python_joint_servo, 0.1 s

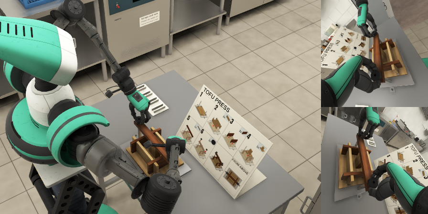R joints 82 75 -112 122 72 -29 -1, 371 -192 152, 0 1 -100, 62 78 0, 30, tips 15 24 124, 24 69 125, 6 69 125, -10 43 56, -22 42 51. L joints 112 34 -146 115 87 -7 3, 371 60 151, -1 0 -100, -32 95 0, 29, tips 15 -25 124, 24 -69 126, 6 -68 125, -10 -42 56, -22 -42 51. Torso joints 438. Base. Camera -219 -974 1409, 40 59 -70, 83 -56 1
right.servo_j([1.430, 1.309, -1.953, 2.124, 1.265, -0.507, -0.024])
right.gripper.move(0.030)
right.move_thumb(0.015, 0.024, 0.124)
right.move_index(0.024, 0.069, 0.125)
right.move_middle(0.006, 0.069, 0.125)
right.move_ring(-0.010, 0.043, 0.056)
right.move_little(-0.022, 0.042, 0.051)
left.servo_j([1.947, 0.595, -2.544, 2.007, 1.523, -0.122, 0.060])
left.gripper.move(0.029)
left.move_thumb(0.015, -0.025, 0.124)
left.move_index(0.024, -0.069, 0.126)
left.move_middle(0.006, -0.068, 0.125)
left.move_ring(-0.010, -0.042, 0.056)
left.move_little(-0.022, -0.042, 0.051)
torso.move(0.438)
base.move(0.000, 0.000, 0.000)

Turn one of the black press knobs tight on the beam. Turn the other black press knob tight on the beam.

right.servo_j([1.387, 1.319, -1.917, 2.155, 1.098, -0.524, 0.195])
right.gripper.move(0.015)
right.move_thumb(0.017, 0.036, 0.121)
right.move_index(0.023, 0.062, 0.123)
right.move_middle(0.006, 0.064, 0.123)
right.move_ring(-0.011, 0.042, 0.056)
right.move_little(-0.021, 0.041, 0.051)
left.servo_j([1.889, 0.644, -2.470, 1.975, 1.879, -0.202, -0.412])
left.gripper.move(0.014)
left.move_thumb(0.017, -0.043, 0.119)
left.move_index(0.022, -0.055, 0.122)
left.move_middle(0.006, -0.059, 0.122)
left.move_ring(-0.011, -0.042, 0.056)
left.move_little(-0.021, -0.042, 0.051)
